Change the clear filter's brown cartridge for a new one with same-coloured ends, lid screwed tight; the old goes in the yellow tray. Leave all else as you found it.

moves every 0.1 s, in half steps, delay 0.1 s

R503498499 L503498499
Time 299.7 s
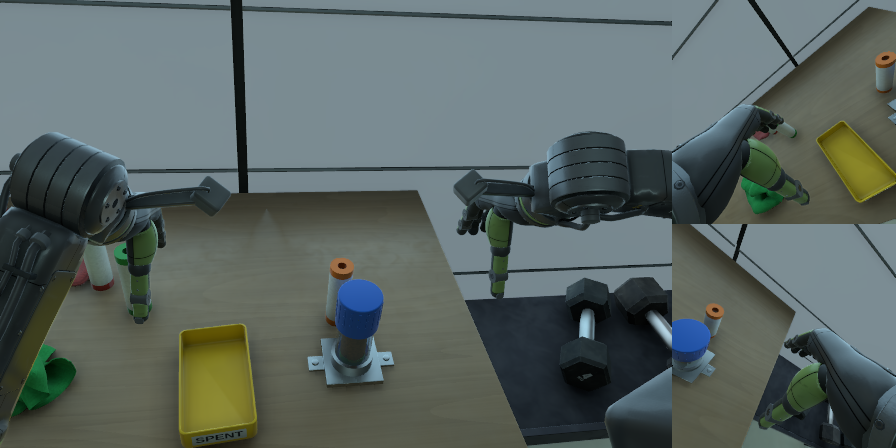C539 R557610381500600500488500599096t515488623i521606624m504606625r487607622l472604602e636575359 L455608363500600499513499401096t515512623i521394624m504394625r487393622l472396602e436608285

R503494499 L503494499
R503484499e497486501 L503482499e500486500
R501470498e499470502 L502468497e499470497
R502458497e498458499 L504456498e499460497
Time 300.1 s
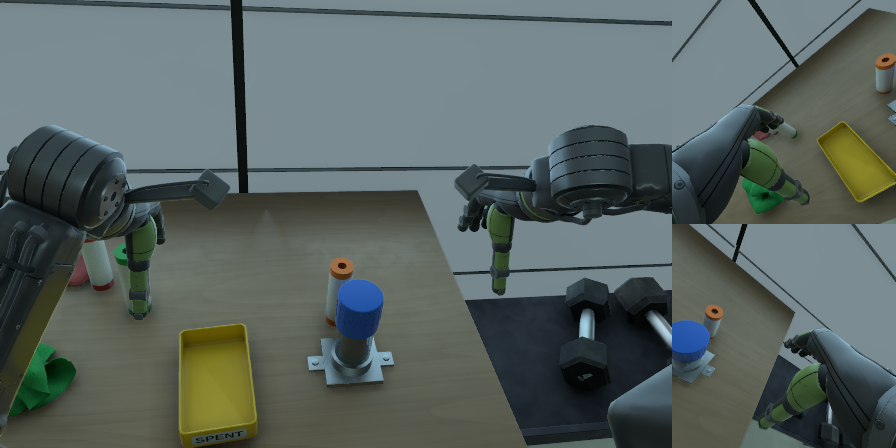C539 R557607381500600500488500599096t515488623i521606624m504606625r487607622l472604602e635574359 L455606363500600499513499401096t515512623i521394624m504394625r487393622l472396602e436606285

R504450498e497456498 L503448499e501458503
R503448499e497456498 L501448498e501458506
R501456498e498458499 L501456498e500460500
R501460498e497460501 L503460499e499462497
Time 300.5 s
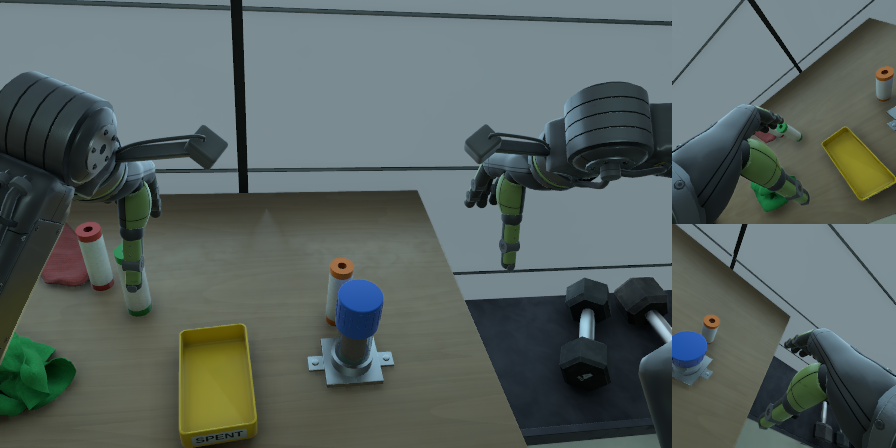C539 R557597381500600500488500599096t515488623i521606624m504606625r487607622l472604602e635564358 L455595363500600499513499401096t515512623i521394624m504394625r487393622l472396602e436597286

R504460498e499460502 L503458499e499460497
R504458498e500458500 L504456498e499460497
R503454499e498458499 L502456497e499460497
R503458499e497462501 L502460497e499462497
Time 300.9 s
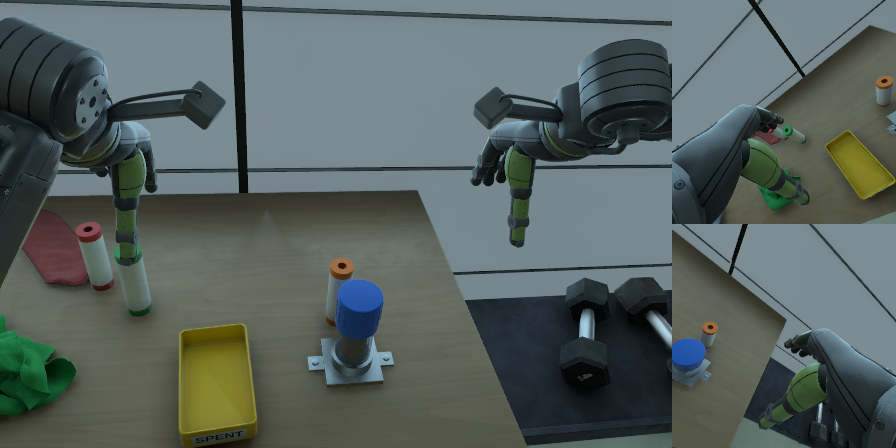C539 R557588381500600500488500599096t515488623i521606624m504606625r487607622l472604602e635555358 L455586363500600499513499401096t515512623i521394624m504394625r487393622l472396602e436588286

R502460497e497462501 L501460498e499462497
R502462497e497462501 L503460499e500462500
R502466497e499462502 L504462498e499464497
R503474499e501468503 L504472498e498468492
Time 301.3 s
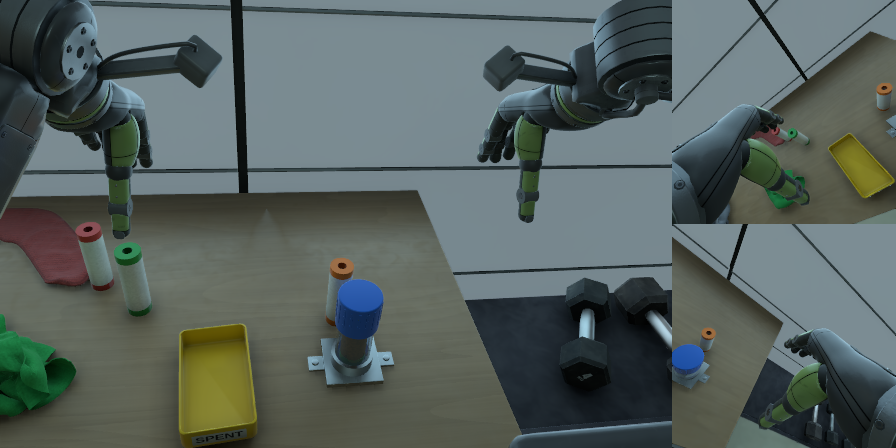C539 R557579381500600500488500599096t515488623i521606624m504606625r487607622l472604602e635544359 L455577363500600499513499401096t515512623i521394624m504394625r487393622l472396602e436577286

R503488499
hold
hold
hold
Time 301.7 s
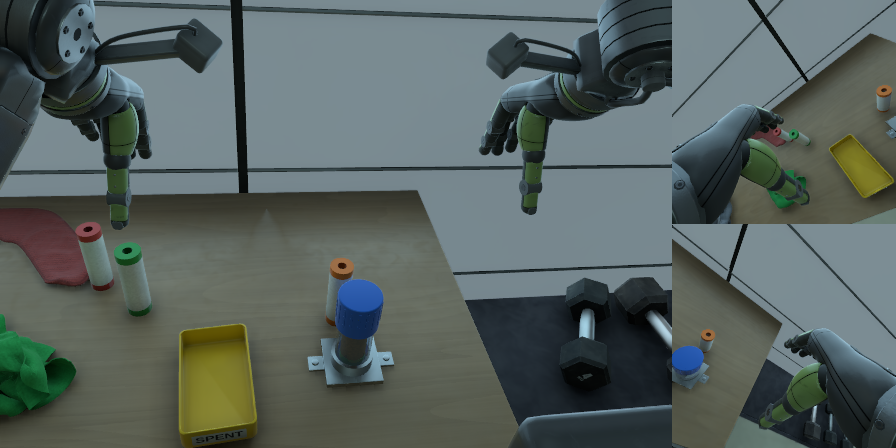C539 R557578381500600500488500599096t515488623i521606624m504606625r487607622l472604602e635543359 L455576363500600499513499401096t515512623i521394624m504394625r487393622l472396602e436575285

hold
B500501500
B500508500
B500520500
B500533500
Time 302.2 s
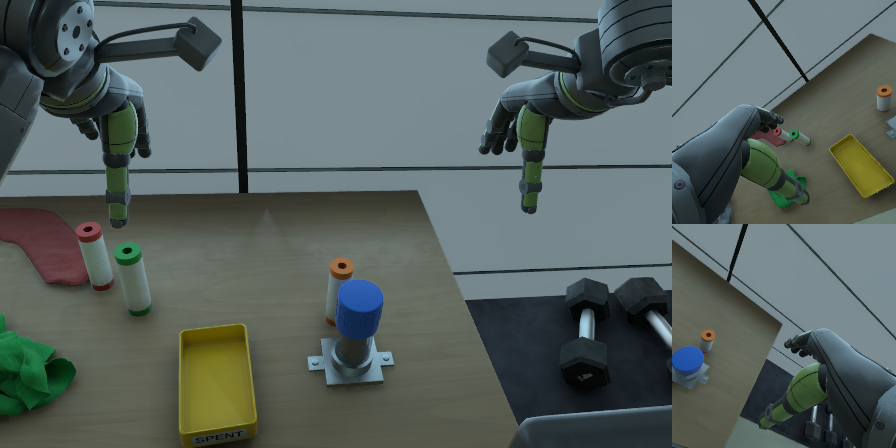C539 R556578381500600500488500599096t515488623i521606624m504606625r487607622l472604602e634543359 L455576363500600499513499401096t515512623i521394624m504394625r487393622l472396602e434575284

B500542500
B500544500
B500541500
B500533500
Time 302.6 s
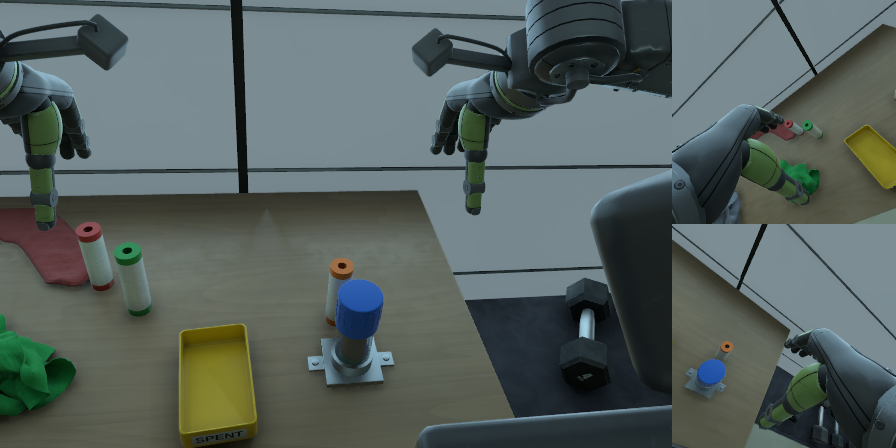C539 R538578378500600500488500599096t515488623i521606624m504606625r487607622l472604602e617542357 L437576361501600499513499401096t515512623i521394624m504394625r487393622l472396602e418575282

B500520499
hold
hold
hold
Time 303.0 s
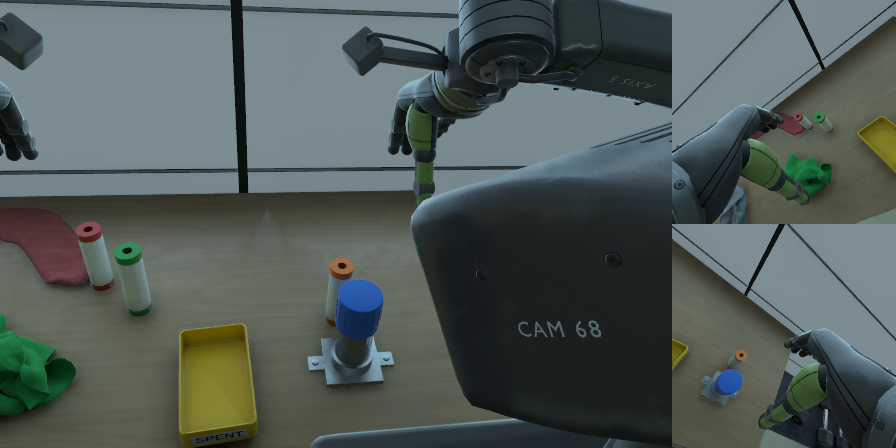C539 R529578377500600500488500599096t515488623i521606624m504606625r487607622l472604602e609543355 L427576359501600499513499401096t515512623i521394624m504394625r487393622l472396602e408575282

hold
hold
hold
hold
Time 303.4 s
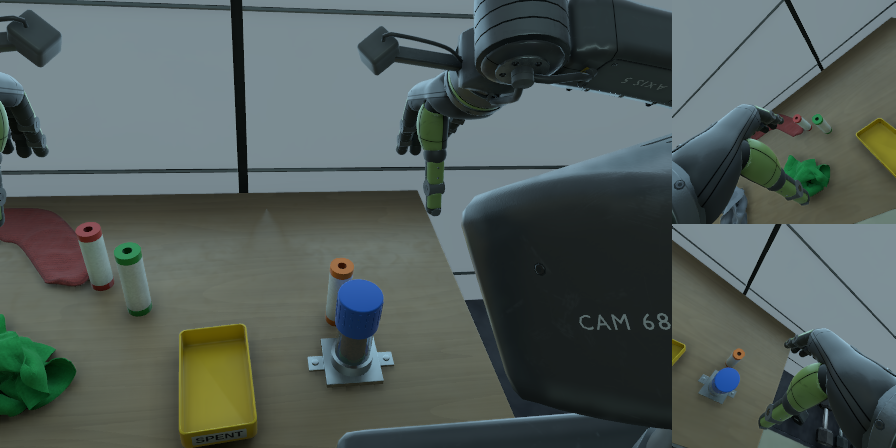C539 R530578377500600500488500599096t515488623i521606624m504606625r487607622l472604602e608542355 L428576360500600499513499401096t515512623i521394624m504394625r487393622l472396602e408575281

hold
hold
hold
R497516498500526500500t500505501i500495501m500495500r500495500l500497502 L515516498502514501500
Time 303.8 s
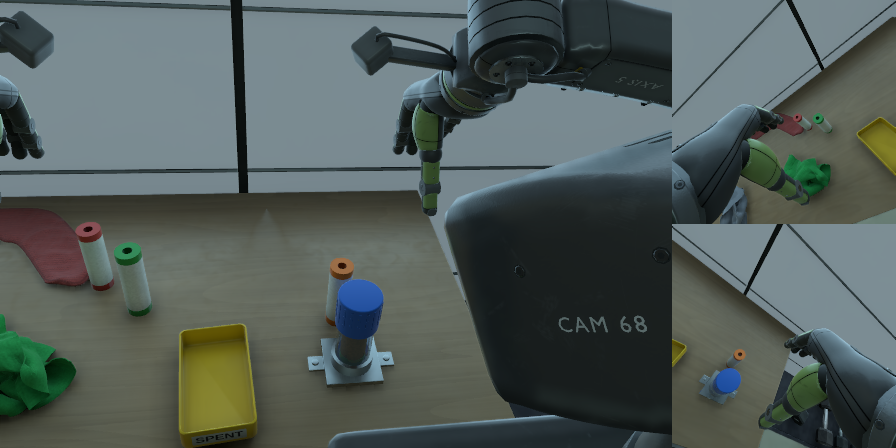C539 R530578377500600500488500599096t515488623i521606624m504606625r487607622l472604602e608543355 L429576360500600499513499401096t515512623i521394624m504394625r487393622l472396602e408575281

R488538497500554500500e445476494 L529538499502528501500
R482554496501576498500e420452477 L541556502502540501500
R483564497501594498500e397454469 L553566502500550500500
R485568498502600501500e388484480 L557570503500552500500
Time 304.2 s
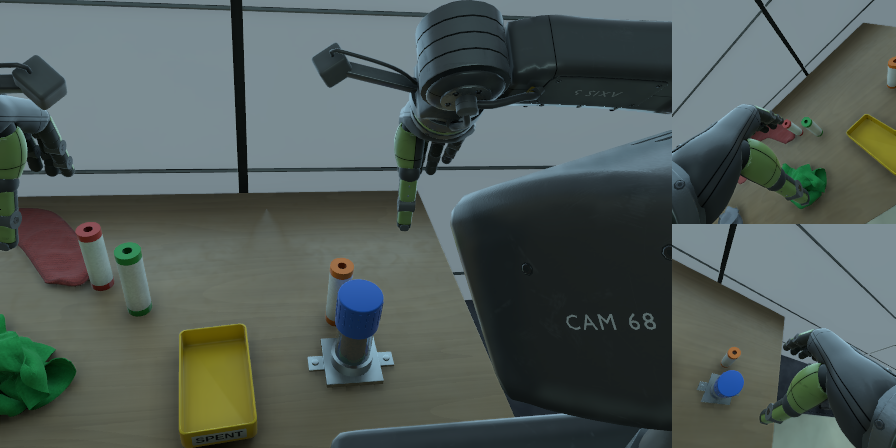C539 R527587377500600499532501595093t515493624i521601625m504602625r488602622l472601604e592535351 L435586360499600500489500401096t515512623i521394624m504394625r487393622l472396602e408578277

R484568499502602501500e397538511 L559572504500552500500
R486570500502602501500e407574529 L559570504500554500500
R484572499500602500500 L559570504500554500500
R485572498500602500500e421560505 L554564503501548498500
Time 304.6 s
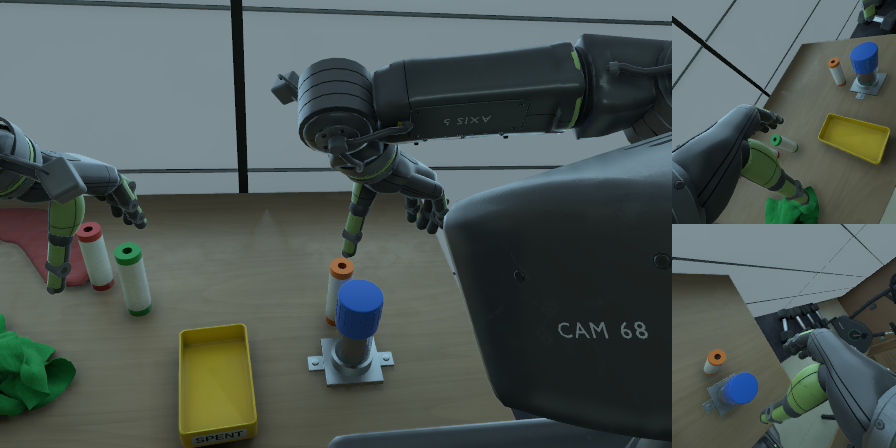C539 R523601377500600500585500553093t515493624i521601625m504602625r487602622l472601604e576543353 L446600361499600500455499411096t515512623i521394624m504394625r487393622l472396602e408580276

R486568496502598501500e436550498 L544552501501538498500
R490556496502584501500e453546499 L533538499500530500500
R497542498502562501500 L524526499500522500500
R501520498502534501500 L514512500500512500500
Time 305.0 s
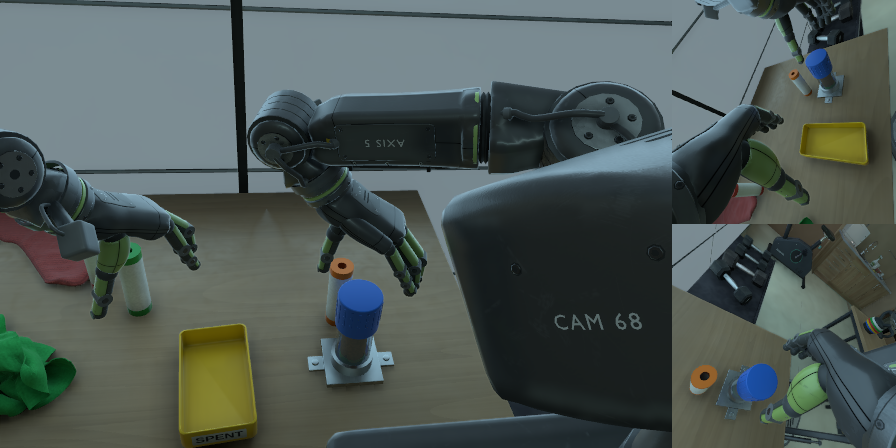C539 R520616377500600500599500483093t515493624i521601625m504602625r487602622l472601604e562555354 L455613362500600500430500429096t515512623i521394624m504394625r487393622l472396602e408582280

R504504498 L507502500
R504498498
hold
R501498498500500500500
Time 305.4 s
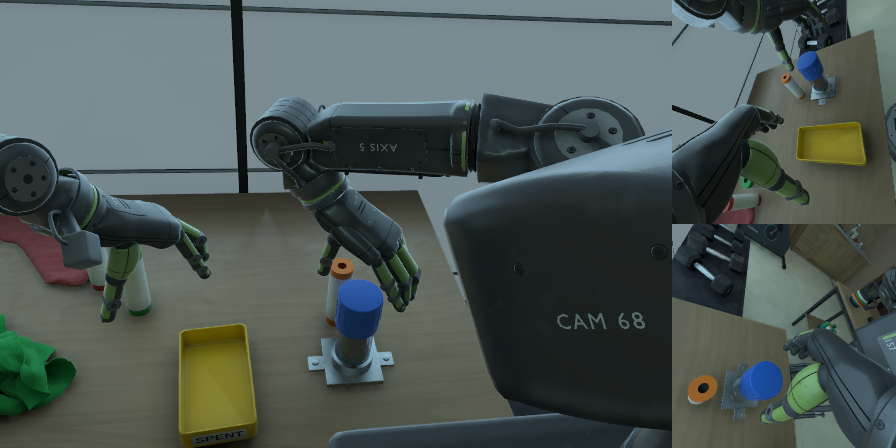C539 R520619377500600500595500468093t515493624i521601625m504602625r487602622l472601604e561558355 L457615362500600500426500433096t515512623i521394624m504394625r487393622l472396602e408582281

R503498499
hold
L504494498
hold
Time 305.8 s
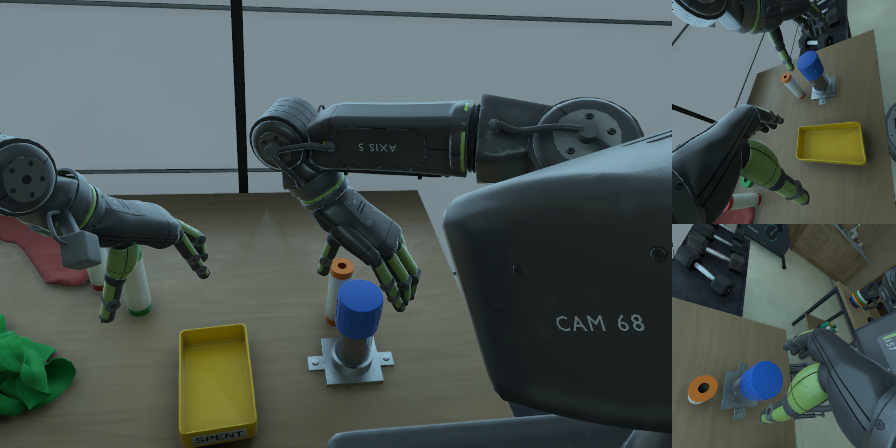C539 R520619377500600500595500468093t515493624i521601625m504602625r487602622l472601604e561558355 L457615362500600500426500433096t515512623i521394624m504394625r487393622l472396602e408582281

hold
hold
R501502498500524500500t500506500i500495500m500495500r500495500l500496502
R501506498500550500500e493516500
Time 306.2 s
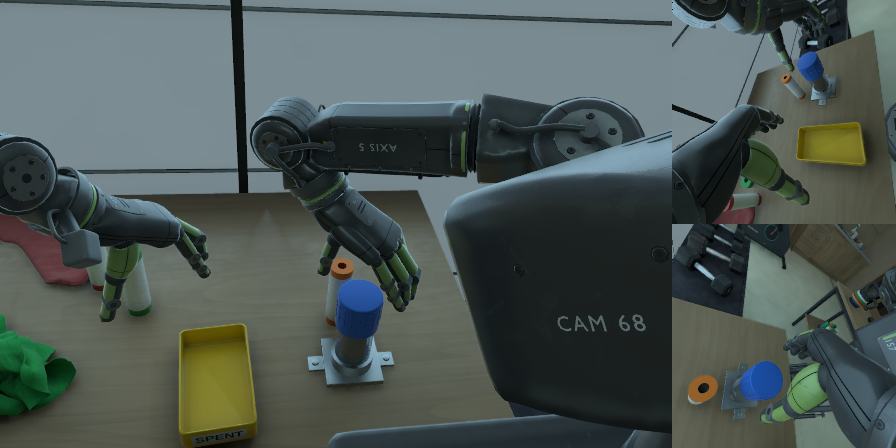C539 R520619377500600500595500468093t515493624i521601625m504602625r487602622l472601604e561558355 L457614362500600500426500433096t515512623i521394624m504394625r487393622l472396602e408582281

R503510499499572502500t500506500i500495500m500495500r500495500
R503512499501586503500t500504500i500496500m500495500r500495500l500498501e519540523
R503514499500594500500t500505500m500499500l501497502e540554530
R504514500500594500500t500513501i500494501m500497500e552542530
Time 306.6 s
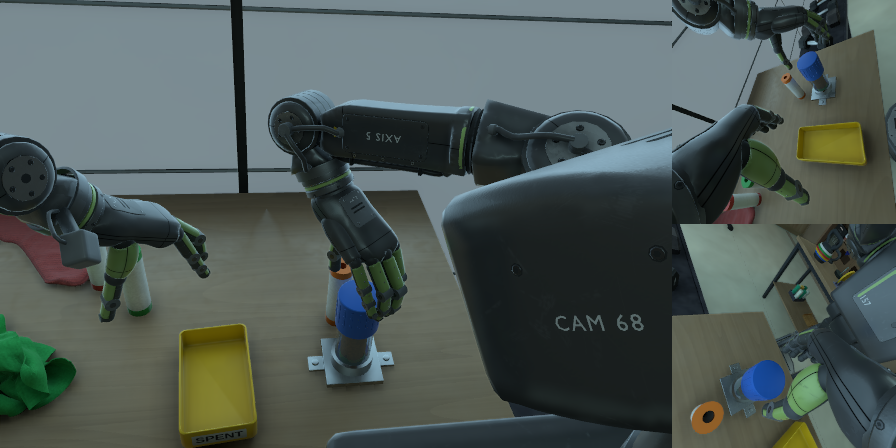C539 R519622377500600500560500420079t515501624i521594625m504595625r488595622l472597606e565566359 L457614362500600500426500433096t515512623i521394624m504394625r487393622l472396602e408582281

R504512500500596500500t499500500i500499500
R503512499500594500500t500497500
R501512498499594502500
R501514498501594503500l500499500
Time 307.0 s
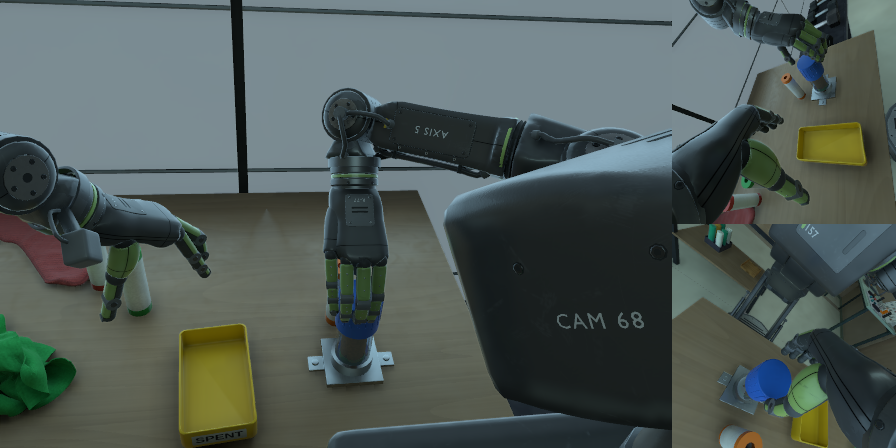C539 R520625378501600500501500400073t515504625i521591626m504593625r488593622l473594607e577569364 L457614362500600500426500433096t515512623i521394624m504394625r487393622l472396602e408582281

R504514498502594501500
R504512498500594500500l499500500
R503512499500594500500l500501500
R503514499502596501500l500501500e565450482
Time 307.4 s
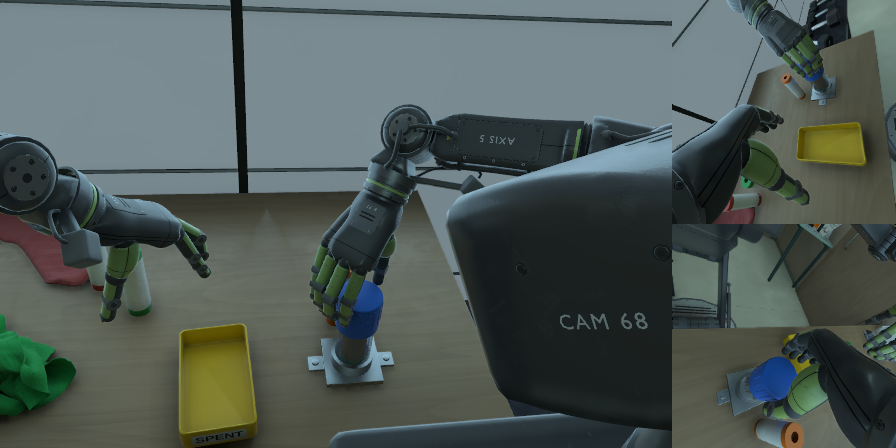C539 R520629378501600500434500424076t515502624i521592625m504593625r488593622l472593607e597566365 L457614362500600500426500433096t515512623i521394624m504394625r487393622l472396602e408582281

R504514498502594501500
R504514498502592501500
R504512498502578501500
R502508497502560501500
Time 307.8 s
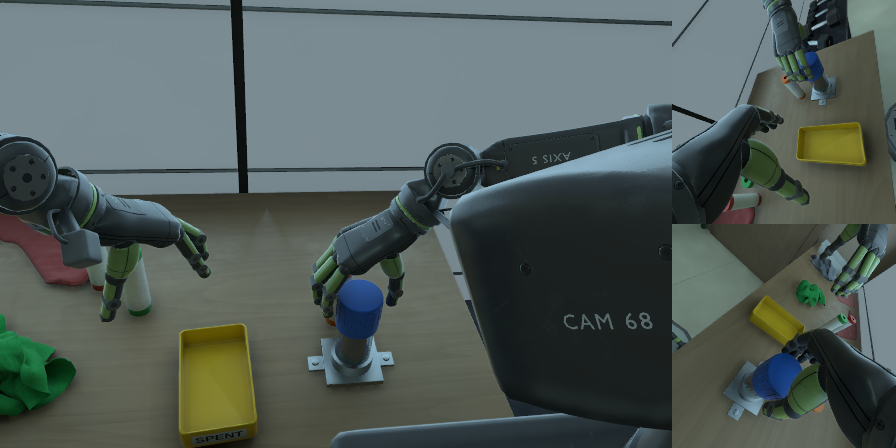C539 R520632378501600500401501487076t515502624i521592625m504593625r488593622l472594607e607553360 L457614362500600500426500433096t515512623i521394624m504394625r487393622l472396602e408582281

R503504499502534501500
hold
R503498499
hold
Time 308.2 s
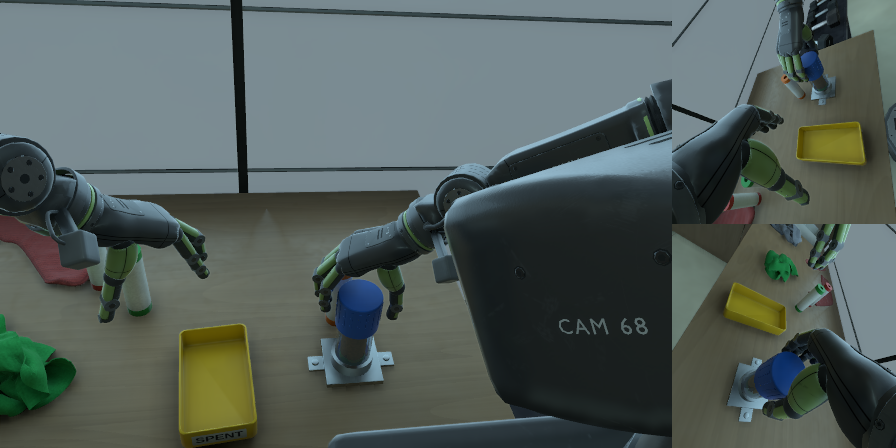C539 R520634378500600500401500515076t515502624i521592625m504593625r488593622l472594607e601541355 L457614362500600500426500433096t515512623i521394624m504394625r487393622l472396602e408582281

hold
hold
R502496497
R502496497
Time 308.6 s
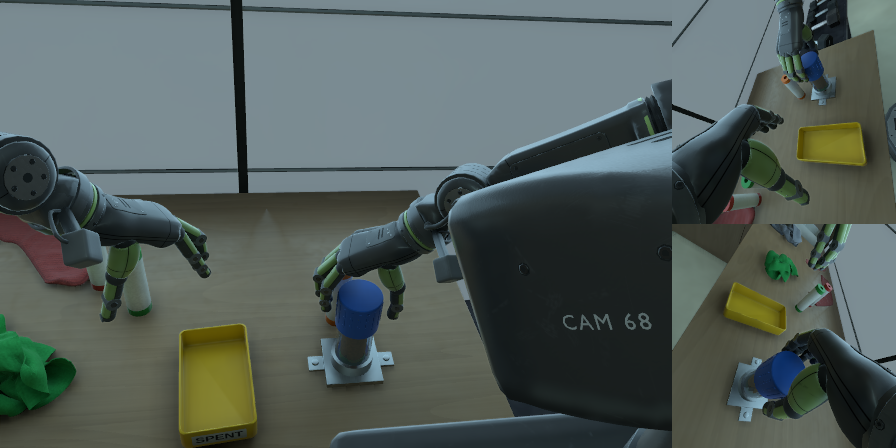C539 R520633378500600500401500515076t515502624i521592625m504593625r488593622l472594607e601541355 L457614362500600500426500433096t515512623i521394624m504394625r487393622l472396602e408582281

R502496497
hold
hold
R504496498t500505500i500495500m500495500r500495500l500491502
Rl500489502
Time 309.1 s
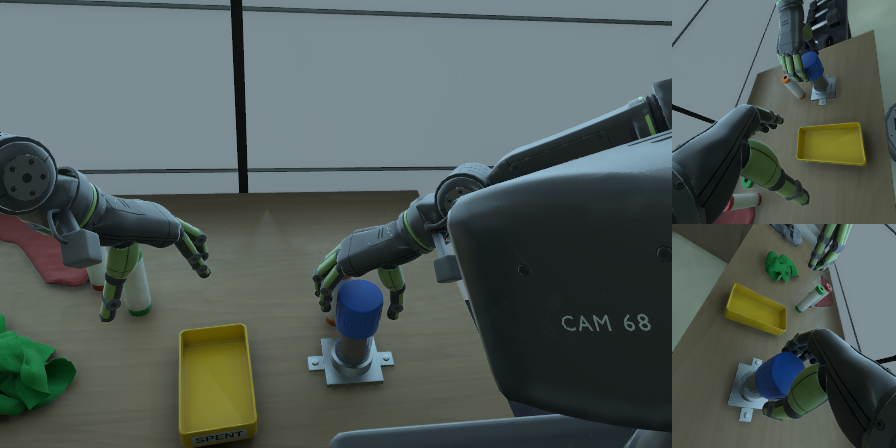C539 R520633377500600500401500515074t515502624i521591625m504592625r488592622l472593608e601541355 L457614362500600500426500433096t515512623i521394624m504394625r487393622l472396602e408582281

Ri500495500m500495500r500495500
Rt500504500i500495500m500495500r500495500l500494500
Rt500504500i500495500m500495500r500495500l500495500
Rt500504500i500495500m500495500r500495500l500495500
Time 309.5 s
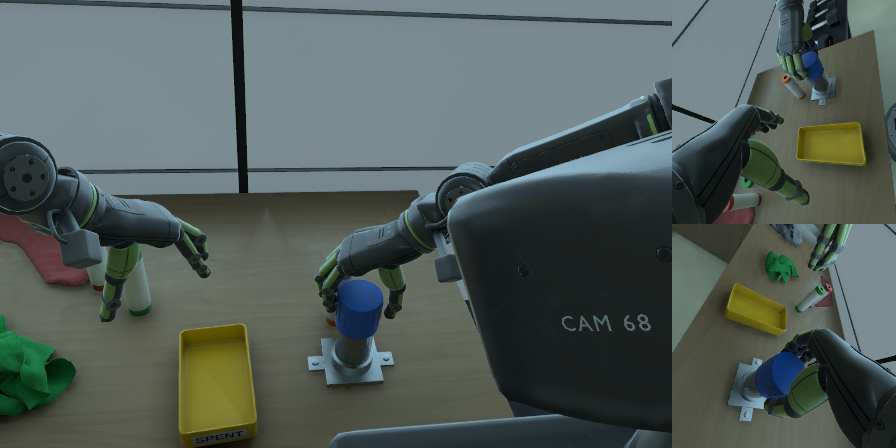C539 R520633377500600500401500515062t515508624i521585625m504585625r488585622l472581609e601540355 L457614362500600500426500433096t515512623i521394624m504394625r487393622l472396602e408582281

Rt500504500i501500500m500495500r500495500l500494500
Rt500504500i500501500m500501500r500495500l500495500
Rt500504500i500501500m500501500r500495500l500495500
R504496498500496500500t500507500i499496500m500497500r500497500l500504500
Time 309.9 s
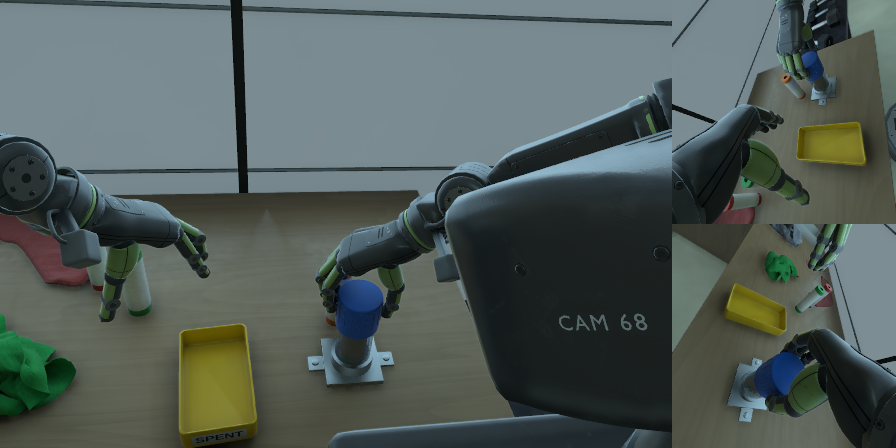C539 R520633377500600500401500515058t515512624i521585625m504585625r488579622l472575609e601541355 L457614362500600500426500433096t515512623i521394624m504394625r487393622l472396602e408582281

R501496498500474500500t501524496i499486499m500490498
R501496498499446502500t503539489i499476497m500485497
R503496499499422502500t503545485i500475495m501486496
R503496499500402500500t500546484i500473495m501484497r500498500l500498500
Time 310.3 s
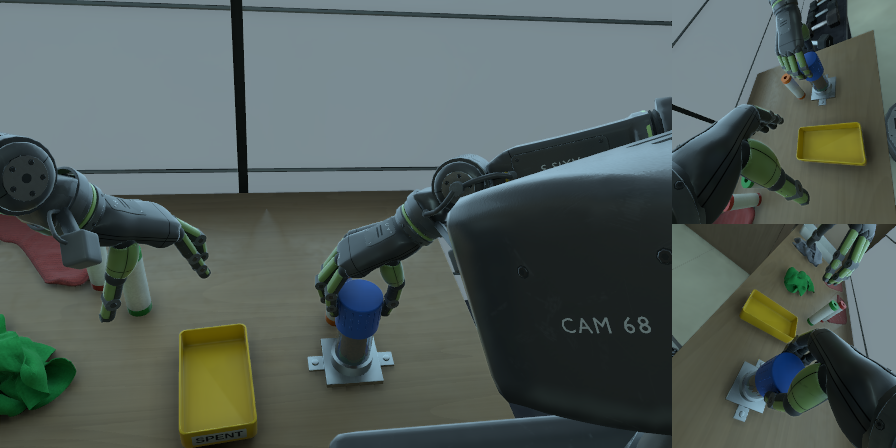C539 R520633377500600500401500487052t520515624i520582625m503582625r488578622l472579609e607550359 L457614362500600500426500433096t515512623i521394624m504394625r487393622l472396602e408582281

R499494497500394500500t497544484i500472494m502483496r500497500l500497500
R499494497500390500500t496544484
R499496497500392500500
R498496496500392500500
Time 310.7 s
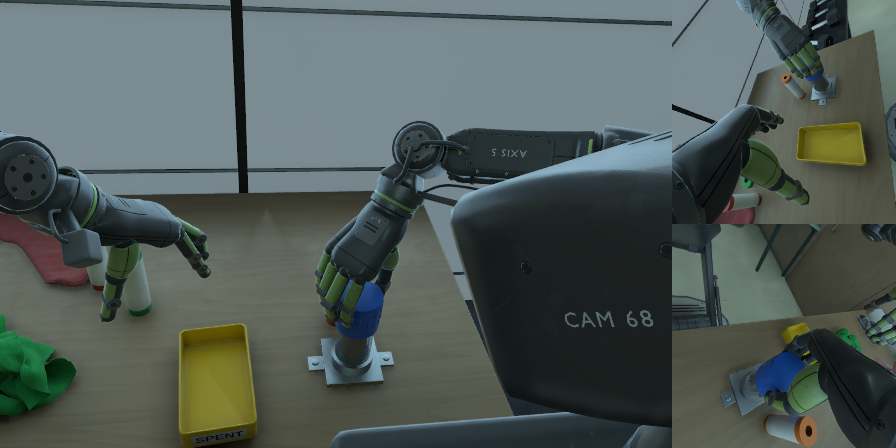C539 R521633378500600500440501420052t518515625i521582625m503582625r488576622l472577609e599568366 L457614362500600500426500433096t515512623i521394624m504394625r487393622l472396602e408582281

R498496496500392500500i500473494r500494499
R496496495500392500500e395530484
R497496493500392500500e404532480 L502498497
R499496494501392498500
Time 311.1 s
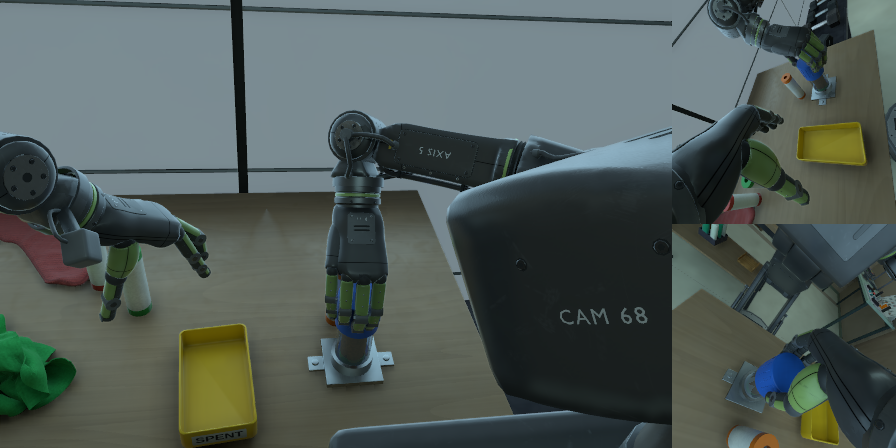C539 R521633379499600500525500403052t517515625i522581625m504582625r487574622l472577609e573577364 L457614362500600500426500433096t515512623i521394624m504394625r487393622l472396602e408582281

R498496492501392498500t499546483r500497499e426474471
R498496492501392498500
R500496493501392498500
R501496491501392498500
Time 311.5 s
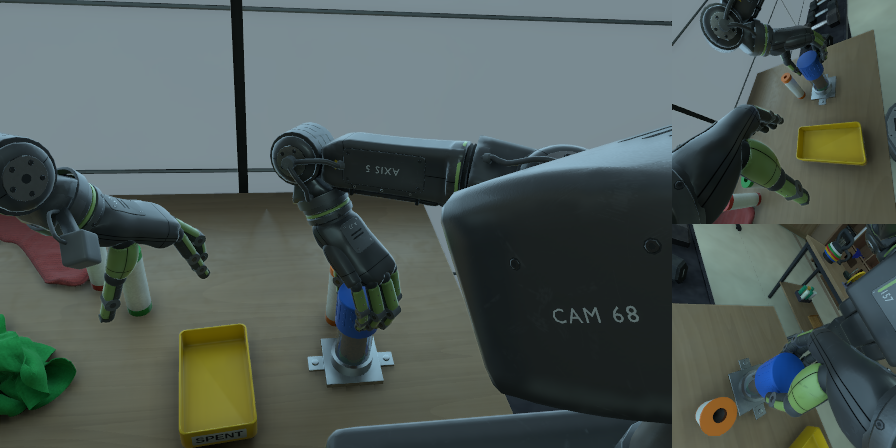C539 R520632379499600500582501443052t517514625i522580625m504582625r487574621l472577609e564573360 L457615362500600500426500433096t515512623i521394624m504394625r487393622l472396602e408582280

R501496491501392498500e509486501
R503496492501392498500e526504511
R503496492501390498500t497546483i498475495r501497500e537498513
R503496492501392498500e544502516
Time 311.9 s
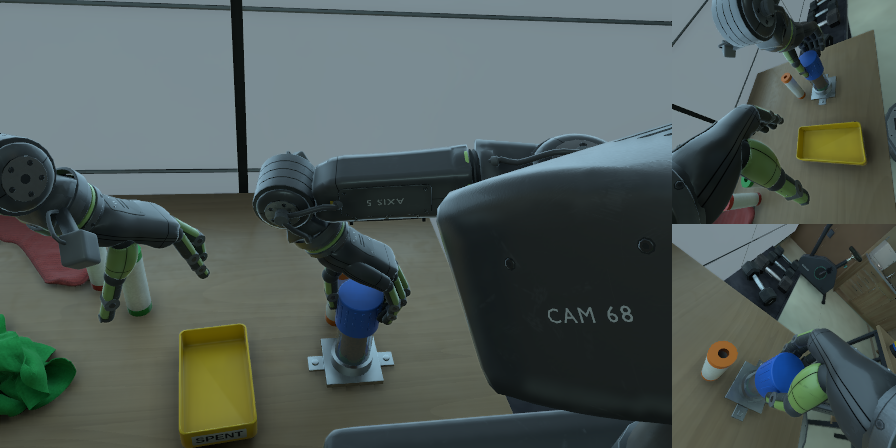C539 R519632379499600500595501531052t517514625i522581625m504582625r487574621l472577609e568569361 L457615362500600500426500433096t515512623i521394624m504394625r487393622l472396602e408582280

R504496493501394498500e553500517
R504496493500392500500e561476512
R506496494501392498500e570456505
R507496493501392498500e578472506
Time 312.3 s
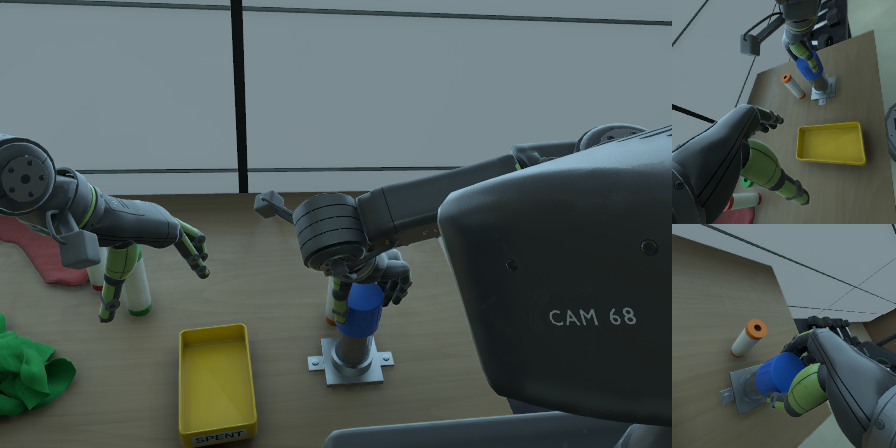C539 R519632378500600500544500590052t516515624i522581625m504582625r488574622l472577609e582565364 L457614362500600500426500433096t515512623i521394624m504394625r487393622l472396602e408582281

R508496495500392500500e590492506
R508496495502392501500
R508496495502392501500
R507494497500394500500
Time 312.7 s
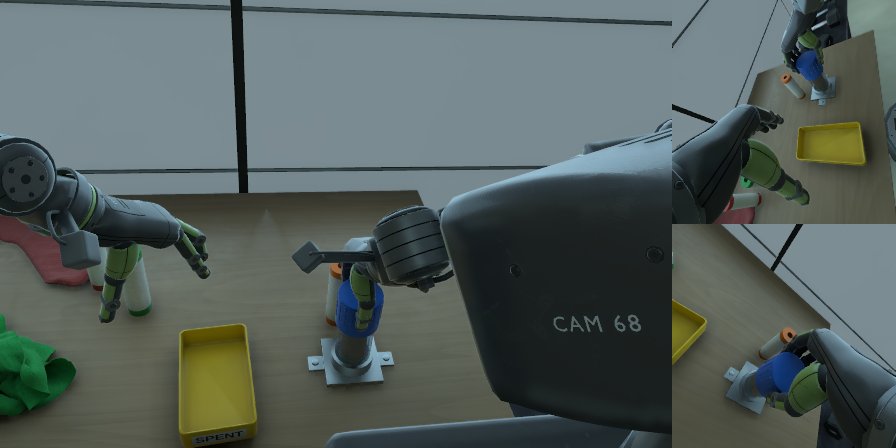C539 R519632377500600500465500594052t516515624i522581625m504583625r488575622l472577609e602565365 L457614362500600500426500433096t515512623i521394624m504394625r487393622l472396602e408582281

R507492497502402501500
R507494497502412501500e553484486
R506492499499420502500e535474486
R504490500499430502500i498474494r501494499
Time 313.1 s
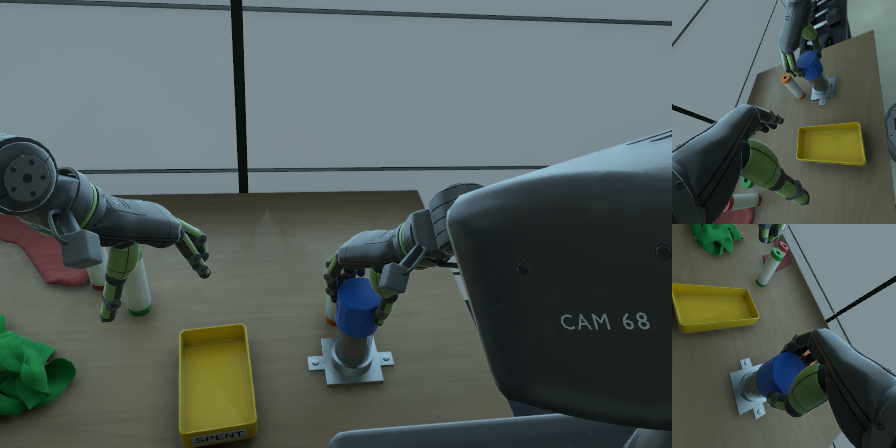C539 R519632377501600500418501557052t515515624i522581625m504583625r487575622l472577609e613565363 L457614362500600500426500433096t515512623i521394624m504394625r487393622l472396602e408582281

R503488502501448503500
R503488502502474504500
hold
hold
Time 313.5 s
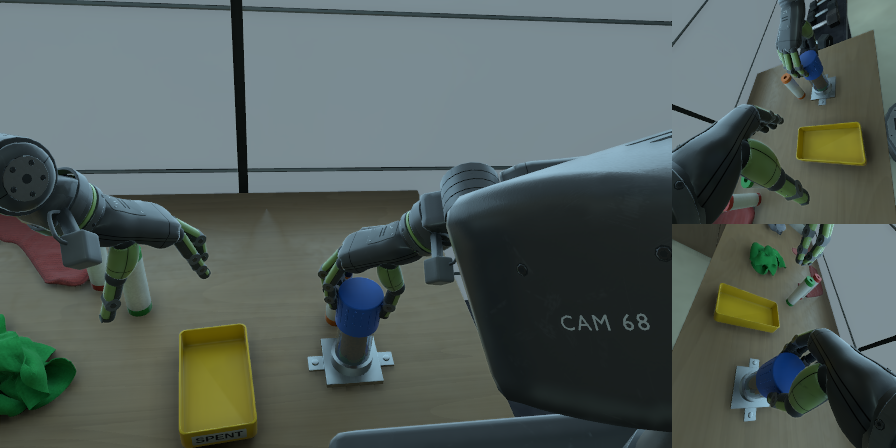C539 R520632377500600500404500528052t514515624i522581625m504583625r488575622l472577609e616566363 L457614362500600500426500433096t515512623i521394624m504394625r487393622l472396602e408582281

R502492501t499537489i499479496m501485497r501495499
R502496501t499515498i499492499m500494499r500498500
Rt500499500i500501500m500501500r500501500l500501500
R502496501500500500500t500497500i500503500m500503500r500503500l500503500
Rt500496499i500505500m500505500r500505500l500506500
R503496499499506502500t499485499i499513500m500514500r500515500l500515499
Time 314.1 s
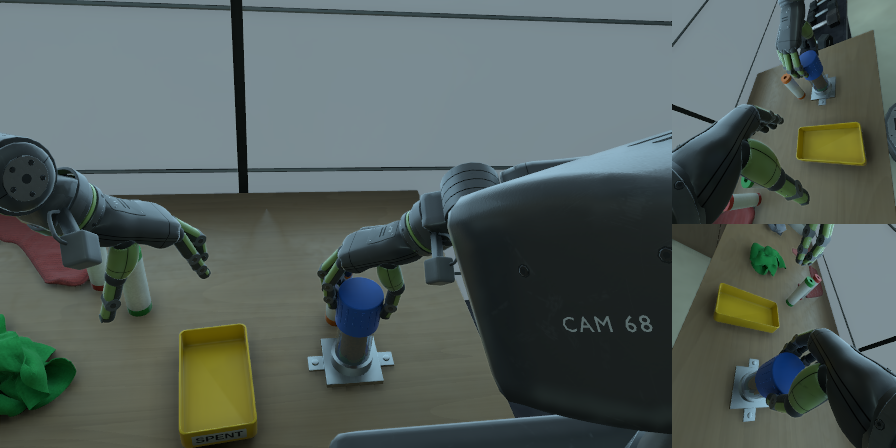C539 R520632377500600500404500528057t515512625i522583625m505585625r487576622l472578609e616566363 L457614362500600500426500433096t515512623i521394624m504394625r487393622l472396602e408582281

R502498497499528502500t500486499i499513500m500509500
R500500496500552500500t500493500i499504500m500502500
R499498494501572498500t500501501i499496500m500496500e473512509
R499498497500586500500e466538517
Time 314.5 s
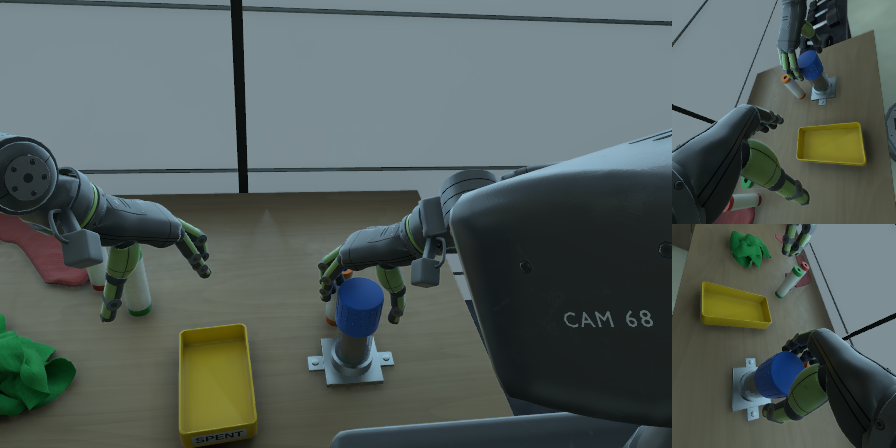C539 R520632377500600500412500548081t515499624i521596626m504595625r487591622l472593608e615563362 L457614362500600500426500433096t515512623i521394624m504394625r487393622l472396602e408582281

R502498501501596503500
R502498501500602500500t501502500
R501498498500604500500
R499498497500606500500
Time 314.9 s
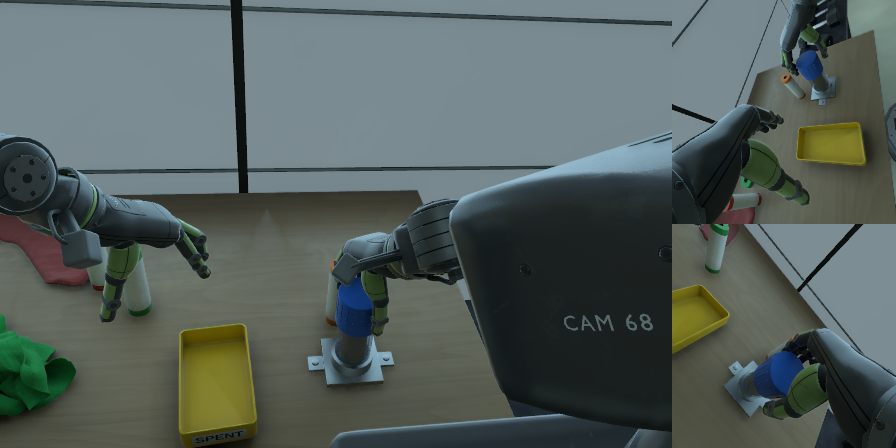C539 R520632378500600500464500593073t515502625i521590626m504591626r487591622l472593608e603567365 L457614362500600500426500433096t515512623i521394624m504394625r487393622l472396602e408582281

R501500498501606498500e397496495
R504500498499608497500
R504498498498608499500e415532492
R502500497497606501500
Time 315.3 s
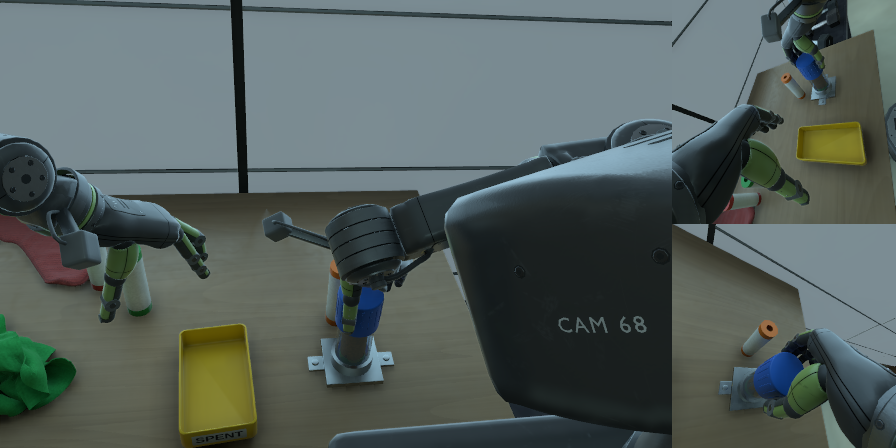C539 R519631378500600501552500585072t515504625i521590626m504591626r487591622l472593608e578569364 L457614362500600500426500433096t515512623i521394624m504394625r487393622l472396602e408582281

R504500498500604500500e434518485
R504500498500606500500e435490479
R504498498500606500500e445482478
R504496498500606500500e453488480
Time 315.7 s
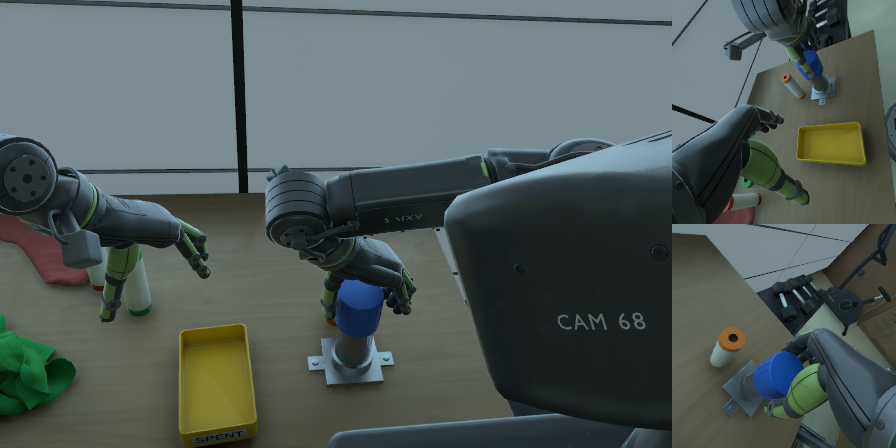C539 R520632378500600500595500531072t515504625i521590626m504591626r487591622l472593608e569571361 L457614362500600500426500433096t515512623i521394624m504394625r487393622l472396602e408582281

R503496499500606500500e470498484
R503498499499606502500
R504498498499606502500e504520505
R505498496500604500500
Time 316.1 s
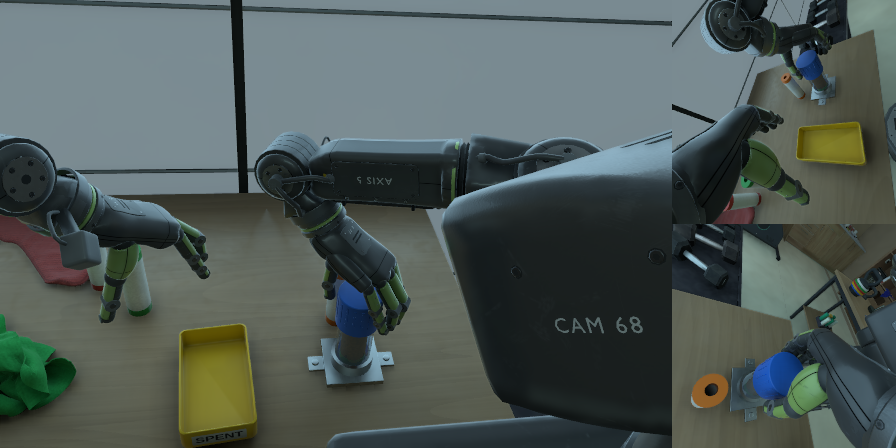C539 R520632378500600500588500452072t515504625i521590626m504591626r487591622l472593608e562571359 L457614362500600500426500433096t515512623i521394624m504394625r487393622l472396602e408582281

R504498498500604500500
R504500498500606500500
R504498498502604501500
R505498496502606501500
